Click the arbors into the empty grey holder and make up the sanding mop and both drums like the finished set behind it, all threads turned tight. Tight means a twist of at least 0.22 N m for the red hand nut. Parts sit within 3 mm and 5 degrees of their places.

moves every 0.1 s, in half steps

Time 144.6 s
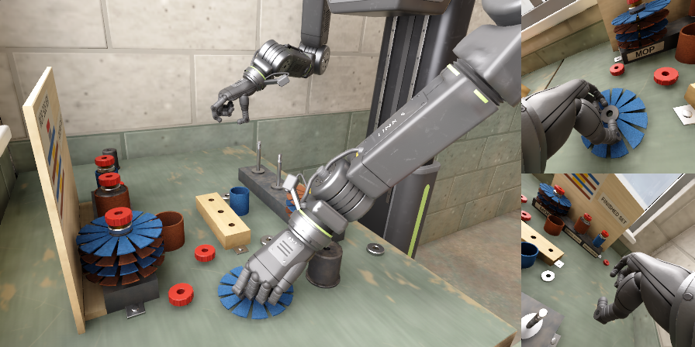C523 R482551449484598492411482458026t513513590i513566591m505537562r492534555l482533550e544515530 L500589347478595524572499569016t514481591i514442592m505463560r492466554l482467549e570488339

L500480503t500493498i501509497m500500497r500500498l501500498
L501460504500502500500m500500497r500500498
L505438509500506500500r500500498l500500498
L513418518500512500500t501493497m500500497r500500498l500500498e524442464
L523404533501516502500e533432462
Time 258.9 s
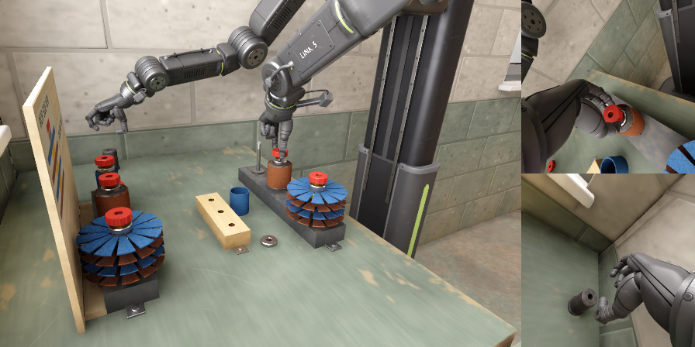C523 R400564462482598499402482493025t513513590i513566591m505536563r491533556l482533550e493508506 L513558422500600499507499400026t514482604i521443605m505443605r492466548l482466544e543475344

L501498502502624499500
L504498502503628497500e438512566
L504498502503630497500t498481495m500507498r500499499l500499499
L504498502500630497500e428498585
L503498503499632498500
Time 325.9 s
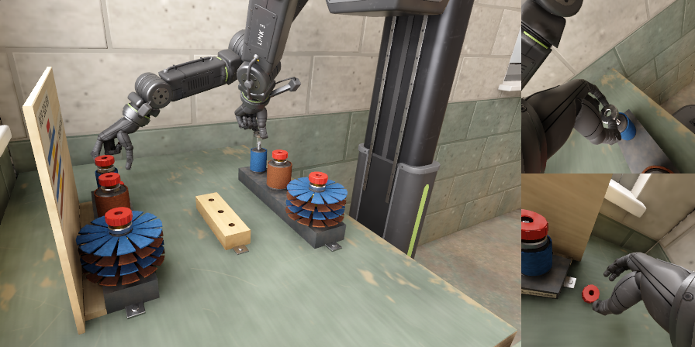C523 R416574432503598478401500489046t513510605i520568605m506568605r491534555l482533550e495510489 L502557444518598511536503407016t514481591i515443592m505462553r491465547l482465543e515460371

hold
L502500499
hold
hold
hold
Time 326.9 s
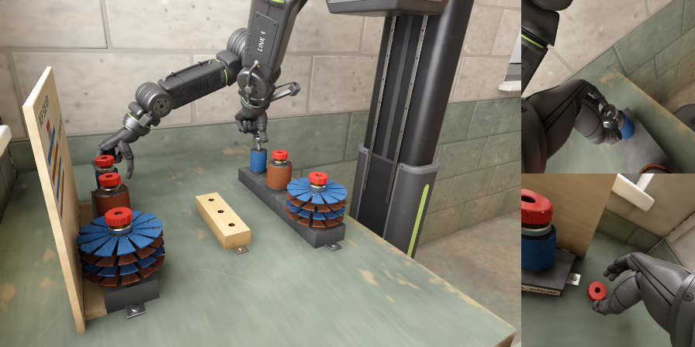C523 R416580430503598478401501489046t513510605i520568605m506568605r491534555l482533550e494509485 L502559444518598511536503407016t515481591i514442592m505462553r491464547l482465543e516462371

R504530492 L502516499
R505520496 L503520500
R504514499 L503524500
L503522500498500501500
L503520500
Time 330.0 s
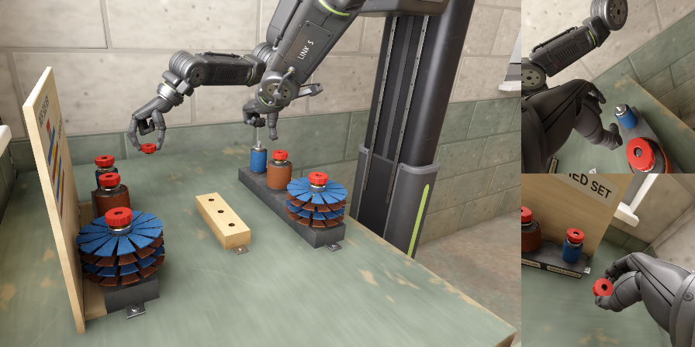C523 R439560433503598478401500486027t513518604i520558605m505557605r492534548l482534544e509518503 L505551431504595530547525415025t513487591i513434591m505464562r492466555l482467550e534467347

R626456524e569512562 L516492457513466515500
R626458524499494498500 L518492456510464515500e572514455
R627460523 L518490453507462515500e564506461
R629462522502494499500 L518490448503460513500e561500464
R632468522 L519490445500458513500e567504467
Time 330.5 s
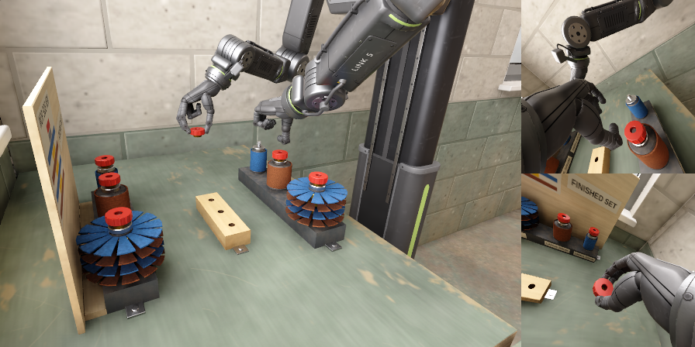C523 R467551438504597478402500482027t513518604i520558605m505557605r492534548l482534543e525520516 L508549420484593534565536433025t513487591i513434591m505464562r492466555l482467550e549469337

R632476522502494499500 L519490445498456513500e579514469
R631490525 L520490443498456513500e594522472
R631504525500496500500 L520488443498456513500e598524477
R622514523500496500500 L520488443498458510500e586518484
R599520518 L518490448496460508500
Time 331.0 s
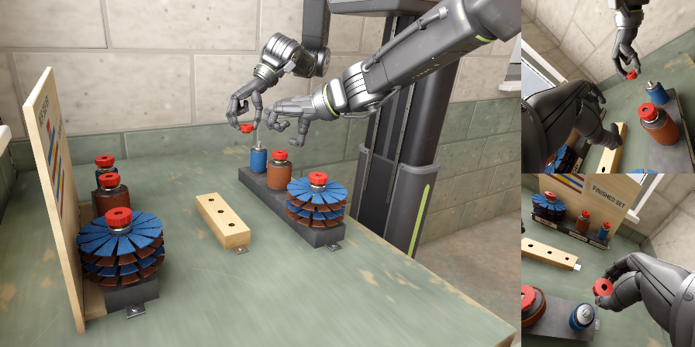C523 R495550443504598478402499479027t513518604i520558605m505557605r492534548l482534543e545517526 L511546407466591524581541458025t513487591i513434591m505464562r492466555l482467550e569473331

R569518513 L515490453495462504500
R535514507500498497500 L512492458494464500500
L510492460495466497500
L510492463494468492500
L510490463495470491500
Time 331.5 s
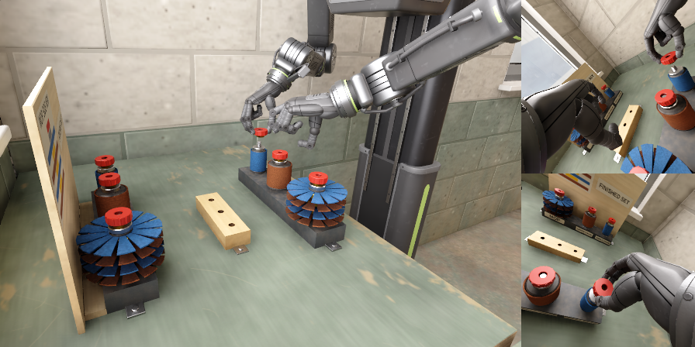C523 R502553444505598479402501478027t513518604i520558605m505557605r492534548l482534543e551514529 L513545397463592511590539479025t513487591i513434591m505464562r492466555l482467550e577472330

L510490465494472490500
L510490465495472491500
L510490465497470490500
L510490463498470491500
L510490460499468493500
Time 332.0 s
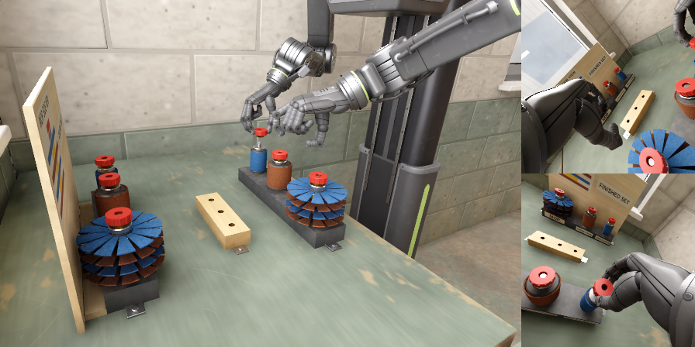C523 R502553444506598479402501478027t513518604i520558605m505557605r492534548l482534543e551514529 L516543388469595501595531499025t513487591i513434591m505464562r492466555l482467550e580470329

L510490460499468496500
L513490457499464498500
L511492464498470501500
hold
L503498495
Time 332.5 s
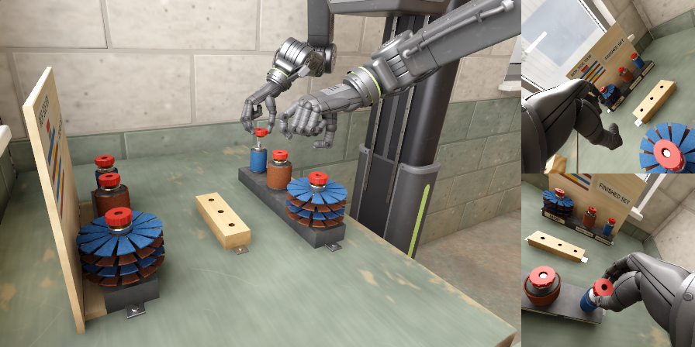C523 R502553444506598479402501478027t513518604i520558605m505557605r492534548l482534543e551514529 L518541380470595495593530519025t513487591i513434591m505464562r492466555l482467550e584470328

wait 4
R500500503 L500498503
L498498504
hold
hold
hold
R500504503
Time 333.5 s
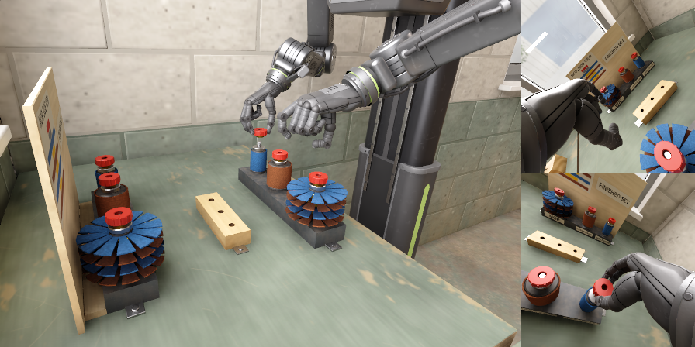C523 R501553444506598479402501478027t513518604i520558605m505557605r492534548l482534543e550514529 L517541380470595494593531519025t513487591i513434591m505464562r492466555l482467550e583470328

R498508504
R498512504
R500512503
R501514502
R501516502
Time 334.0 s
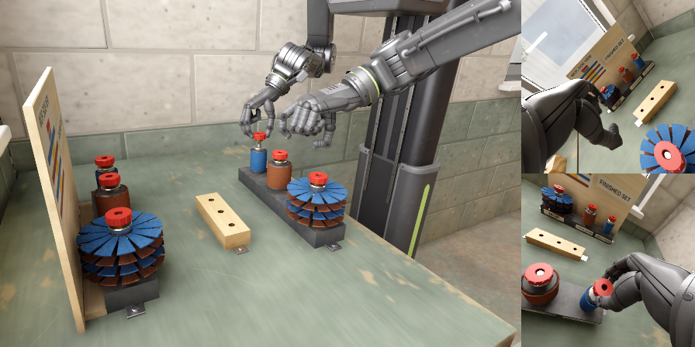C523 R501556444506598479402501478027t513518604i520558605m505557605r492534548l482534543e550514529 L517541380470595494593531519025t513487591i513434591m505464562r492466555l482467550e583470328

R501516502
R501514502
hold
hold
Rt500515496m500494498r500501499l500501499
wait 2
L495496507500500503500
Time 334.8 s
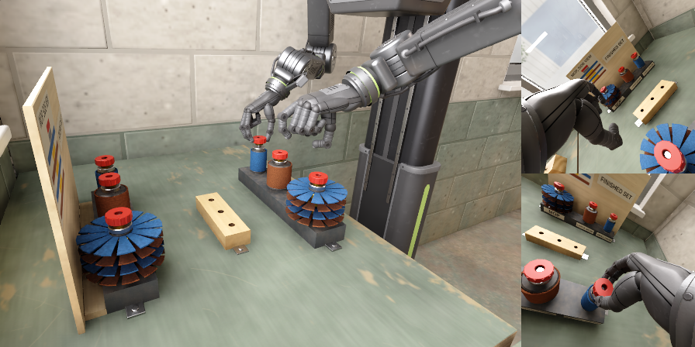C523 R501558444506598479402501478027t512518604i520558605m505557605r492535547l481535542e551514529 L517541380470595494593531519025t513487591i513434591m505464562r492466555l482467550e583470328

L473480523507506515500
L434448556520518536500
L399406597534536558500e472520508
L386366634542554574500e461528512
L399340659545570580500e450530516
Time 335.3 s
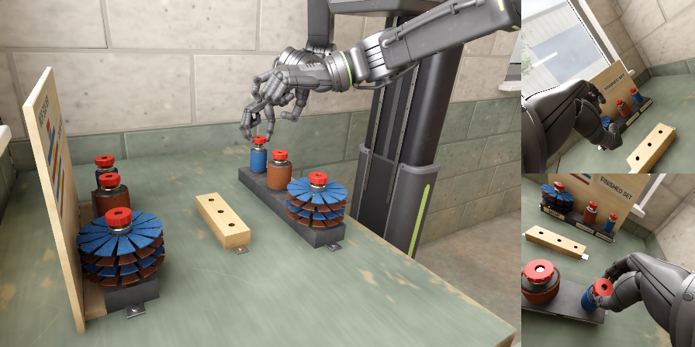C523 R501558444505598479402501478027t512518604i520558605m505557605r492535547l481535542e551514529 L501527395445581517583555510025t513487591i513434591m505464562r492466555l482467550e578473330

L428336666539580574500e446530520
L463352655528580563500e447530521
L488384628516570550500e456528522
L501420594504554536500e466522519
L504454557500534521500e479514513
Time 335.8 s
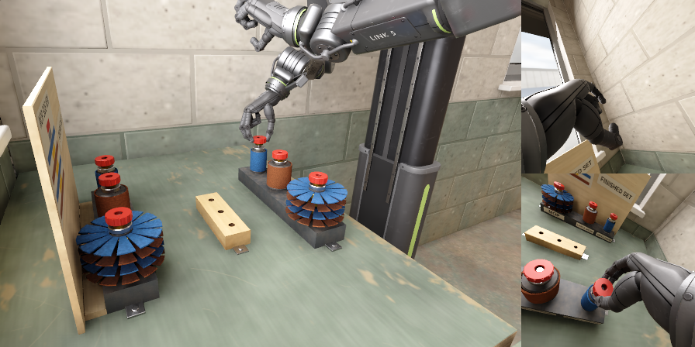C523 R501558444506598479402501478027t512518604i520558605m505557605r492535547l481535542e551514529 L492496427438546564550585487025t513487591i513434591m505464562r492466555l482467550e567479334

hold
L503492510501506504500
hold
hold
hold
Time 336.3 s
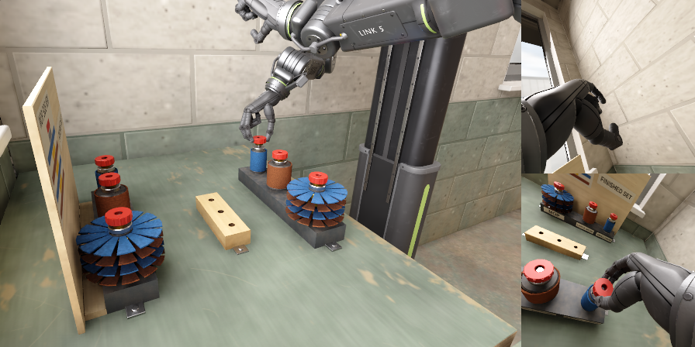C523 R501558444506598479402501478027t512518604i520558605m505557605r492535547l481535542e551514529 L492493430441543568545588483025t513487591i513434591m505464562r492466555l482467550e566480335

hold
L502498506500502500500
L502492514500506503500e500512506
L502484524498512507500e503526513
L503478531498516510500e507540520
L499476533495516512500e511550528
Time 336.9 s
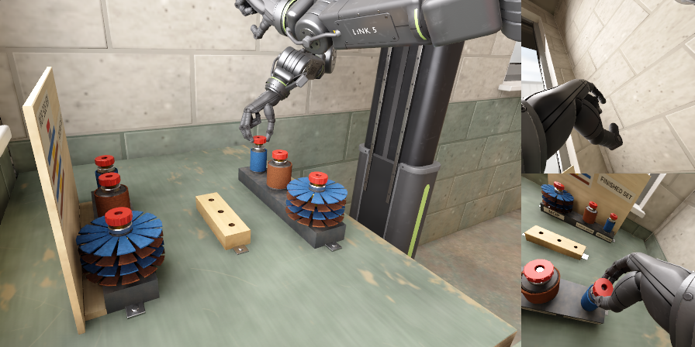C523 R501558444506598479402501478027t512518604i520558605m505557605r492535547l481535542e551514529 L492491435445542572540589479025t513487591i513434591m505464562r492466555l482467550e567484337

L492480528489512512500e517562535
L479488513484506509500e525570545
L464502486477494501500e536574551
L447522450472478492500e546576558
L436544410469460482500e557576564
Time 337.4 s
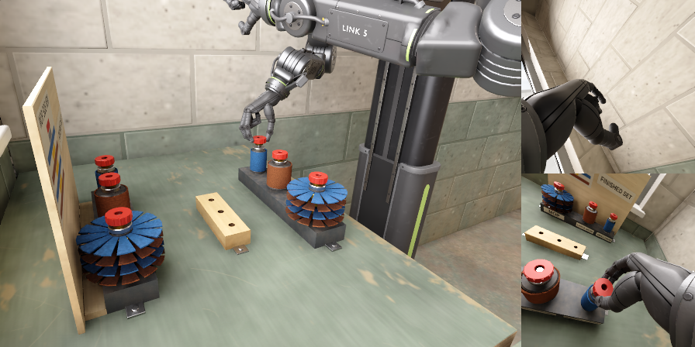C523 R501558444506598479402501478027t512518604i520558605m505557605r492535547l481535542e551514529 L485491432443552564539585466025t513487591i513434591m505464562r492466555l482467550e572498346

L436568366470442471500
L446592323472426458500
L473612289477414446500e583560576
L510624271484408440500e583548576
L548626270488406439500e582540575
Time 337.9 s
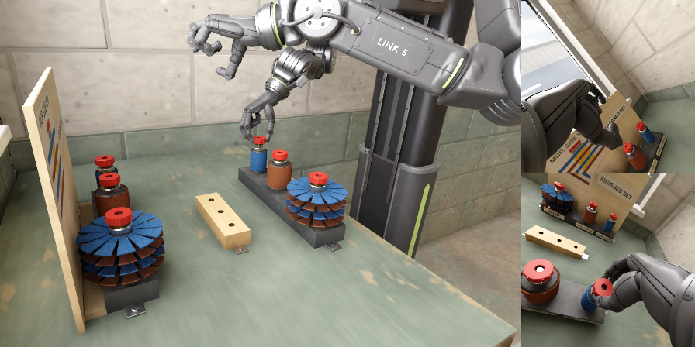C523 R501558444506598479402501478027t512518604i520558605m505557605r492535547l481535542e551514529 L476511393442578522577562484025t513487591i513434591m505464562r492466555l482467550e589511361

L580618288489410444500e574528568
L597602321491420450500e561520559
L598578362493434458500e549512548
L578554407495452470500
L547528450496472483500
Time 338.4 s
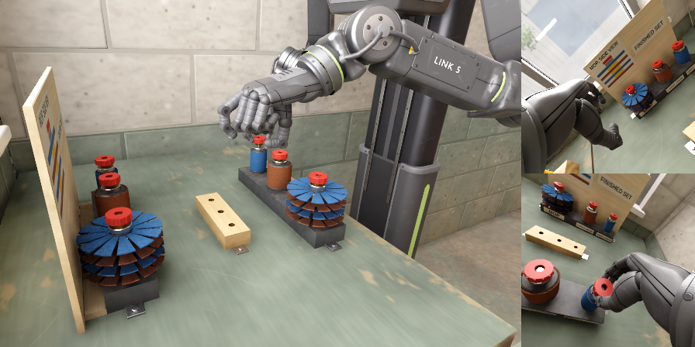C523 R501558444505598479402501478027t512518604i520558605m505557605r492535547l481535542e551514529 L496534354470595493590530531025t513487591i513434591m505464562r492466555l482467550e602515372

L519510482
L504500499497496497500
hold
hold
L498498504
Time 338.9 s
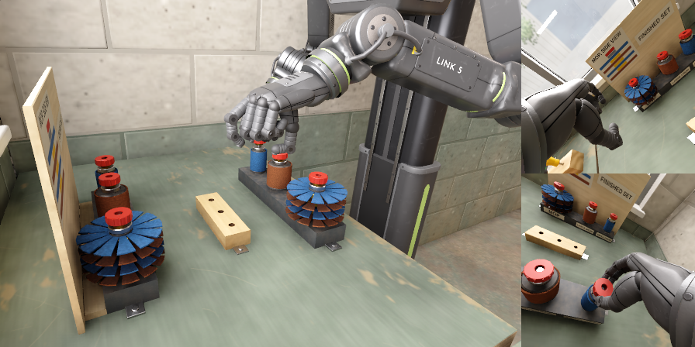C523 R501558444505598479402501478027t512518604i520558605m505557605r492535547l481535542e551514529 L499535351475596490589527536025t513487591i513434591m505464562r492466555l482467550e603516373

Li500500502m500500501
Lt501503505i500495507m500499508
Lt502511511i502487512m499491526
Lt500519512i505481511m499468539
Lt500519507i504485506m500455534
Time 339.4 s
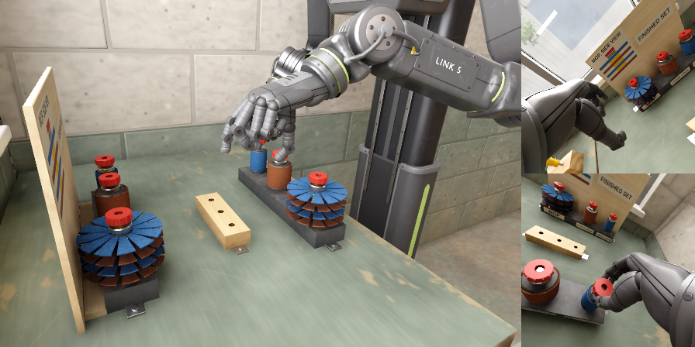C523 R501558444505598479402501478027t512518604i520558605m505557605r492535547l481535542e551514529 L499535351474596490589527536057t514501603i516416605m504446597r492466555l482467550e603516373

Lt499513502i505494502m501461518
Lt499506500i503497500m501475503
Lm501487499
hold
hold
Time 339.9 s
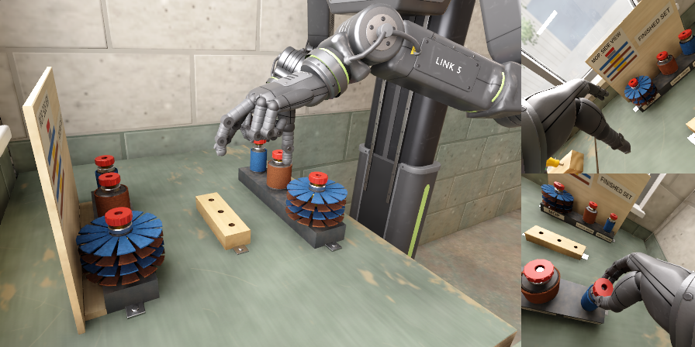C523 R501558444505598479402501478027t512518604i520558605m505557605r492535547l481535542e551514529 L499535351474596490589528536081t513510603i520412605m505411605r492466555l482467550e603516373

Rt500508499i499495499m500497499 L501502526500508497500t500491501i500505501m500506500
Rt500501500i500499500m500499500 L501508554499514496500t500486501i500510501m500512500
R500488503t500499500i500501500m500501500 L503512587499524493500t500486501i500511500m500512500
R500476506t500499500i500502500m500502500 L502516611499530490500t499488500m500512500
R494464518501506502500t500498500i500502500m500502500 L503518624501534489500t499495500i500507499m500511500
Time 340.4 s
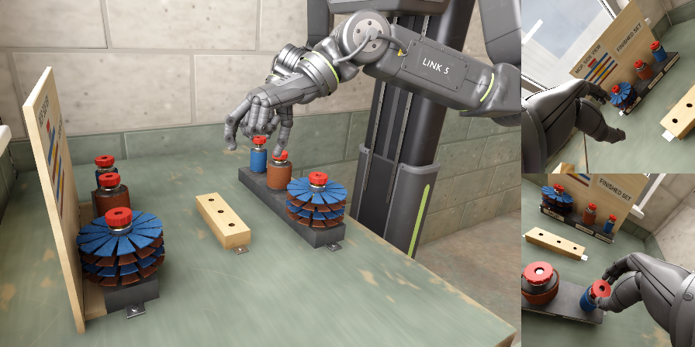C523 R501555445505598479402501478030t512516604i520560605m505559605r492535547l481535542e551514529 L499538367478597492595523522055t513493605i519425605m505426605r492466555l482467550e604516375

R484464534503514500500t500498500i500503500m500503500 L504520628501534489500t500495500i500504500m500505500
R471482562507524499500t500496500i500506500m500506500r500498502l500500501e504488523 L504520631501534489500i500505500m500504500
R458500583510532499500t500497500r500499505l501498504e503482529 L504520631501534489500i501500500m500501500
R451514600511538501500m500504500r500499504l500499503e511482528 L504520631501536489500t500493499i500502500m500504499r500500499l500500499
R448518605514540501500r500500503l501499505e535486510 L502518629501536489500t500499500i500501500m500501500r500500501l501500500
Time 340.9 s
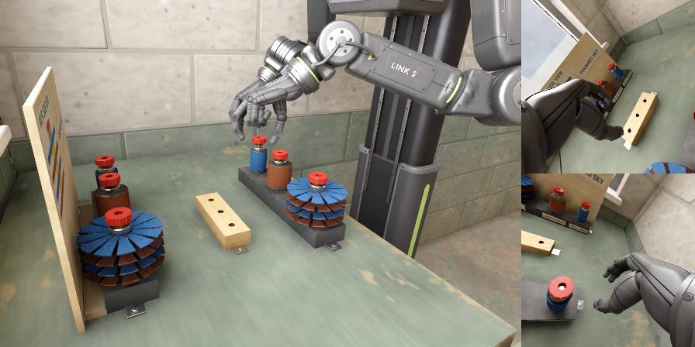C523 R493553460502599483400502499040t512513604i520566605m505565605r492534551l482534546e552511534 L500542395485599497599515496044t513487604i520430605m505432605r492466555l482467549e601519381

R449520607514542501500r500501503e537490503 L502520629501536489500t500494500i500505500m500504500r500500499
R449520607514542501500r500501503l500499503e541494489 L502520629501536489500t500503500i500501500m500499500r500500501l500500501
R449520607514542501500l500499502e534500481 L502520629501536489500m500499500
R448520605514540501500r500500502l500500501e535508467 L502520629501536489500i500499500
R448522605516540500500e524512461 L503520626500534487500e449510530
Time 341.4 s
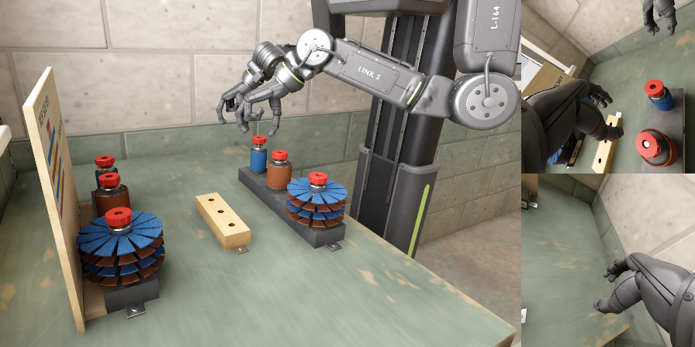C523 R481558484498600493405500530041t512512604i520566605m505566605r492535555l482533550e560510532 L500547424494600500595506469045t513490604i520431605m505432605r492466556l482467550e593522389

R451520602514540501500 L503518624501534489500e434504506
R457518589514536501500r500499501 L503516605499528490500e429498484
R465514570511528501500 L503514584501522492500e432496476
R480508541 L502508548500514494500e453494482
R491502518503508500500 Le477496488
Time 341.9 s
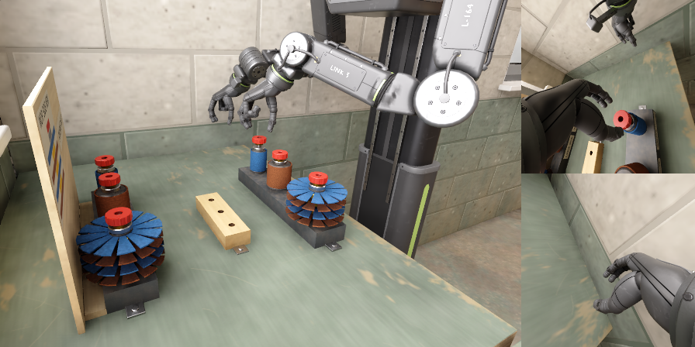C523 R473561500498600501413498549041t512512604i520566605m505566605r492534556l482533550e559512528 L501550444500600499588500453046t513490604i520431605m505432605r492466556l482467550e579522388

L503500503
hold
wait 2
L500500500
R502500499
R502500496
